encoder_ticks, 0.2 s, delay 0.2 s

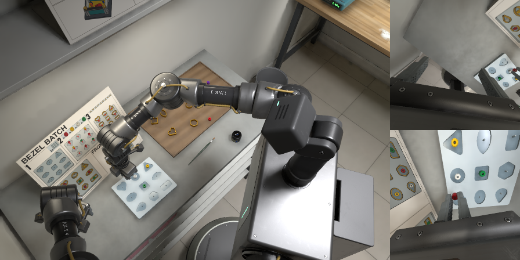R joints 83 2 -111 63 -68 3 85, 577 -72 69, 0 0 -100, -93 38 0, 13. L joints 100 17 -117 78 -68 14 151, 603 193 190, 0 0 -100, 0 -100 0, 110. Torso joints 865. Base. Camera 223 358 1267, 11 -51 -86, -96 -27 4
2991,2073,782,2769,1279,2084,3018,13,3184,2247,717,2933,1270,2209,3764,110,865,0,0,2048

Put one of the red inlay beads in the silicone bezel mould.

2952,1990,757,2630,1300,2110,2977,10,3184,2246,718,2934,1270,2209,3765,110,865,0,0,2048
